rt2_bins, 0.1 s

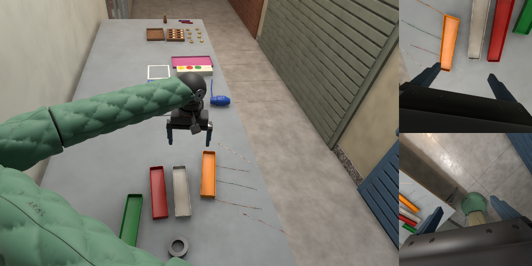R 641 31 371, 0 0 -100, 0 -100 0, 110. L 558 601 155, 1 0 -100, -43 90 -1, 110. Camera 34 334 751, 66 29 -69, 45 -89 5

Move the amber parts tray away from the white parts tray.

0 128 128 128 128 128 128 0 128 125 127 128 128 128 0
